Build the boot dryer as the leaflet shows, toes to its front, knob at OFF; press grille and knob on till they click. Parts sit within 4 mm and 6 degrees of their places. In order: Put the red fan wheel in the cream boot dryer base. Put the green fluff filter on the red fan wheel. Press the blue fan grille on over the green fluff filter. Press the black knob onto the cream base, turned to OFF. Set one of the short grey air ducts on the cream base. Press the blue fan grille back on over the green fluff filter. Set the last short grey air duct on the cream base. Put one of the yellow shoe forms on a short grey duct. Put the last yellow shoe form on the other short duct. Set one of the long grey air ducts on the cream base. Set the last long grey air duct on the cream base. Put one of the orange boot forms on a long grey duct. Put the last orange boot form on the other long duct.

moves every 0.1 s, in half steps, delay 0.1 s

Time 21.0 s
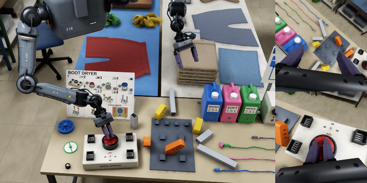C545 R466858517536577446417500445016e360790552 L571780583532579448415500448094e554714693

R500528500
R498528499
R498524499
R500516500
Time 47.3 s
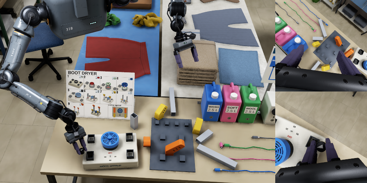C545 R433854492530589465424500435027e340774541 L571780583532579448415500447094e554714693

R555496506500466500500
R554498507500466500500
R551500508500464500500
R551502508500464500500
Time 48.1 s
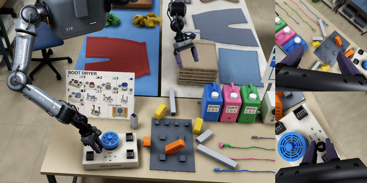C545 R456855496544589486470500405027e358772535 L571780583532579448415500447094e554714693

R549512509500466500500
R540522508500466500500
R531530507500468500500
R520532505500476500500
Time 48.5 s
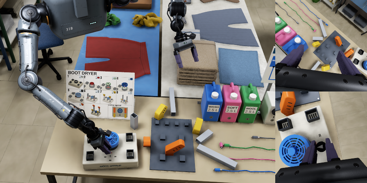C545 R466859497546589498496500400027e372770533 L571780583532579448415500447094e554714693

R510530503499484502500
R504518500500492500500
hold
R498500499
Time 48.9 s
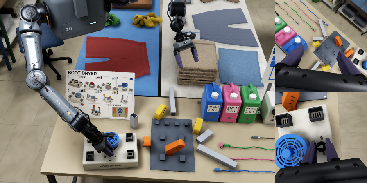C545 R468864498546589503507500400027e382769534 L571780583532579448415500448094e554714693

hold
hold
R498506499498500499500
R498514496
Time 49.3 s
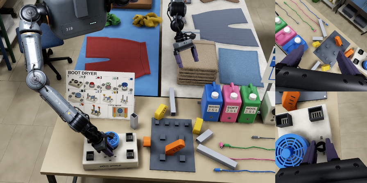C545 R468864498546589503507500400027e382769534 L571780583532579448415500448094e554714693

R498522499
R502524501
R500516500
hold
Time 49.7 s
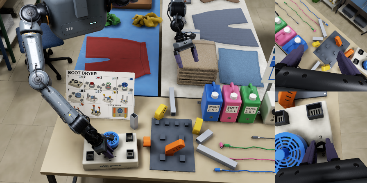C545 R468869498546589503507500400027e384770536 L572780583532579448415500447094e554714693

hold
hold
R500508500
R500518500
R500520500
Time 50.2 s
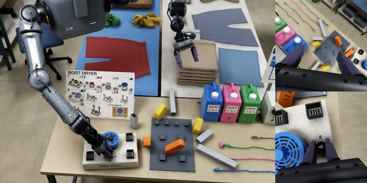C545 R468870497547588503507500400027e386771536 L571780583532579448415500448094e554714693

R500522500
hold
R498524499
hold
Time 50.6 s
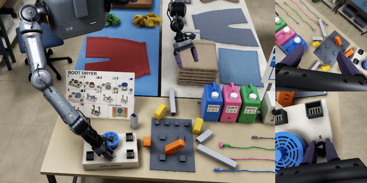C545 R468870497547588504507500400027e387770536 L571780583532579448415500448094e554714693

hold
R498510499
R498498499
R500496500
hold
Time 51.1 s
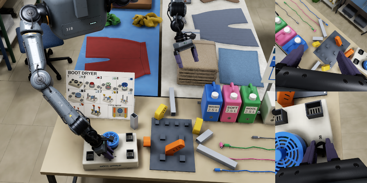C545 R468870498547588503507500400027e386771536 L572780583532579448415500447094e554714693

hold
R500496500500500500510
hold
hold
hold
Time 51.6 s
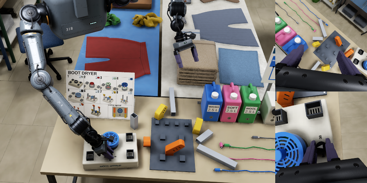C545 R468870497547588503507500400027e386771536 L572780583532579448415500448094e554714693

hold
hold
hold
hold
R497474501
